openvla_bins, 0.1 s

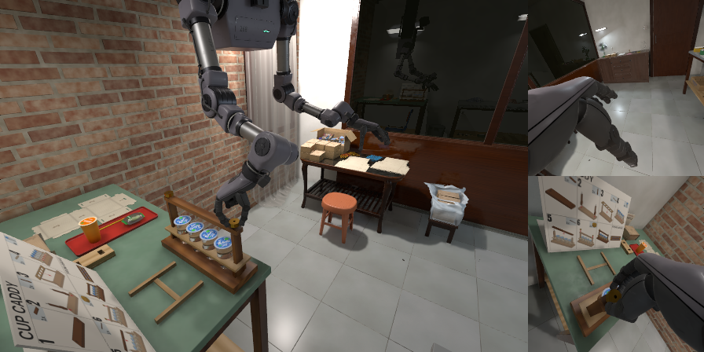R -80 121 643, 4 92 39, -99 0 10, 23, tips 15 27 124, 22 64 125, 5 66 125, -12 43 56, -28 40 51. L 500 -141 1091, 20 98 -7, -96 21 16, 96, tips 15 12 123, 26 -105 124, 5 -106 125, -16 -106 122, -40 -102 103. Base. Camera 1380, -3 -91 -40

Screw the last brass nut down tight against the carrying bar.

128 128 128 127 103 117 64 128 128 128 128 128 128 128 128 128 128 128 128 128 128 128 128 128 128 128 128 128 255 128 128 128 128 128 128 128 128 128 128 128 128 128 128 128 128 128 128
